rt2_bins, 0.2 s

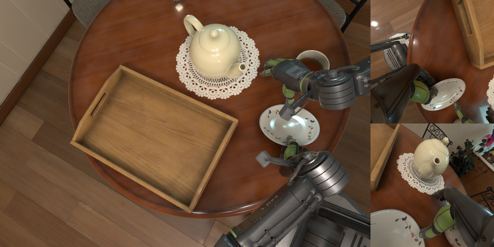R 404 -323 29, 7 -4 -100, 87 -49 8, 96, tips 16 -8 123, 21 106 124, 4 106 125, -13 107 122, -28 104 102. L 315 -182 52, 25 -77 -59, 11 -58 80, 1, tips 16 -36 123, 20 -52 125, 5 -51 124, -12 -48 121, -27 -50 109. Camera 398 38 775, 24 -19 -95, -87 -48 -12

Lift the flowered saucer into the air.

0 126 119 149 128 128 127 0 127 125 128 128 128 128 128 128 128 128 128 128 128 128 128 129 128 132 122 126 128 255 128 128 128 128 128 128 128 128 128 128 128 128 128 128 128
